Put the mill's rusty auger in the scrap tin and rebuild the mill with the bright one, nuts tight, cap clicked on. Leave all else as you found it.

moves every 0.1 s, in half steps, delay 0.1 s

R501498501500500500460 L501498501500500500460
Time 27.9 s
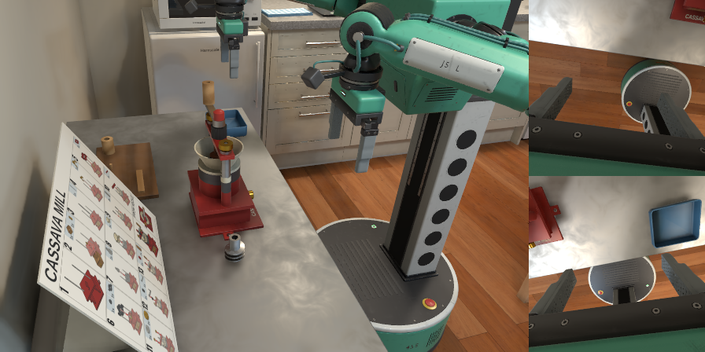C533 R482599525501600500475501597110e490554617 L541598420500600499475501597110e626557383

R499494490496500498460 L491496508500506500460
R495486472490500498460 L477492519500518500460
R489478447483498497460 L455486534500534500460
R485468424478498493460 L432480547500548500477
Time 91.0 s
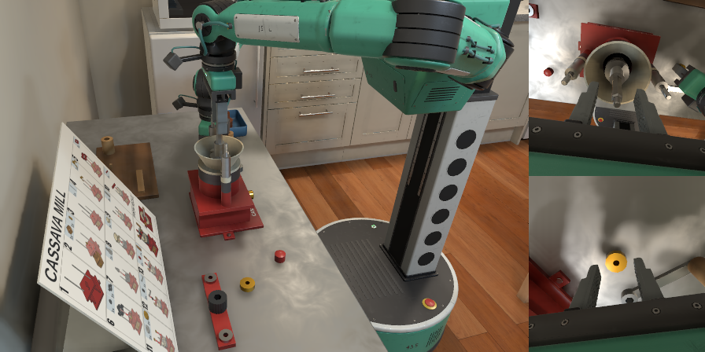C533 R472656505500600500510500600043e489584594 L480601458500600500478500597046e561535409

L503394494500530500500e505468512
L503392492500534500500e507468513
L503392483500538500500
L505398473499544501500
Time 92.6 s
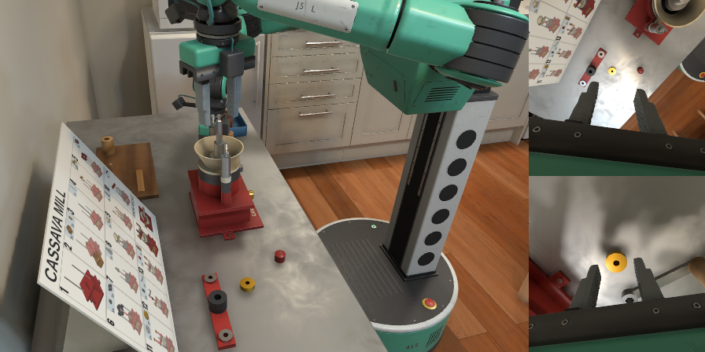C533 R472656505500600500510500600043e489584594 L484586410500600500579500561046e577543395

L508582438500528500500
L507584439500530500500e506536489
L507584442499530501500e503532492
L505586446499528501500e499538493
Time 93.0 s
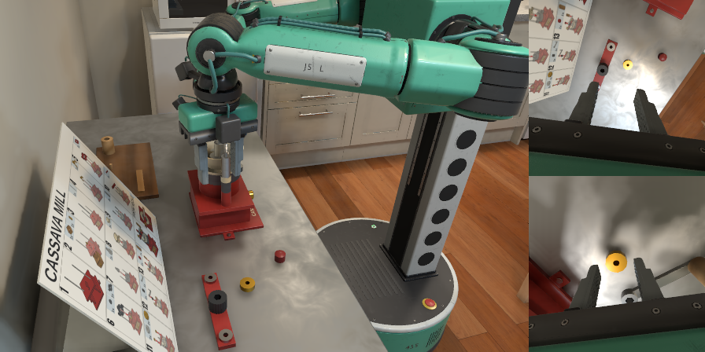C533 R472656505500600500510500600043e489584594 L486605396500600501591499542046e580552392

L506592448499524501500e495542494
L505592452499516501500e494542497
L504596458e489544500
L504596466e486542502
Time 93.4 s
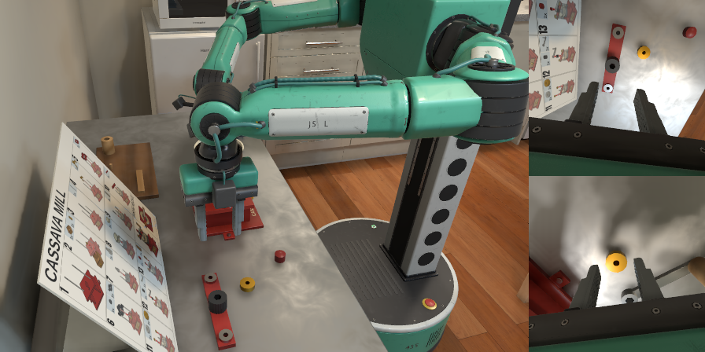C533 R472656505500600500510500600043e489584594 L487626385500600500596500528046e580561391

L504598472e483542505
L502590482e481542506
L502572493e481532509
L501546499
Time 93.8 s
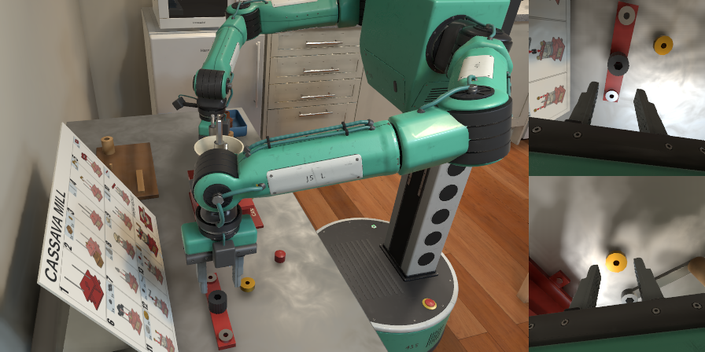C533 R472656505500600500510500600043e489584594 L487647379500600500596500528046e577569391

L501518501
hold
L503496503
hold
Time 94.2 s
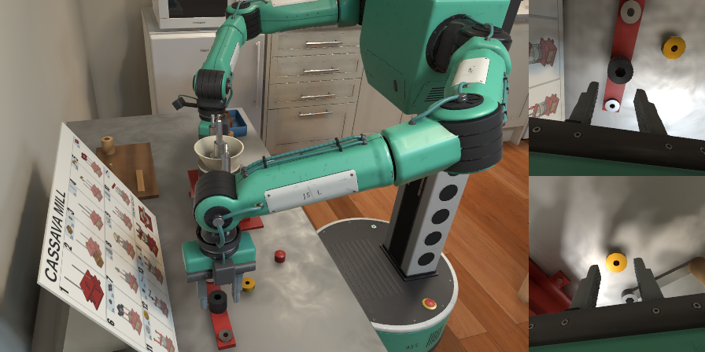C533 R472656505500600500510500600043e489584594 L487651379500600500596500528046e577570392

hold
hold
L500494503
hold
hold
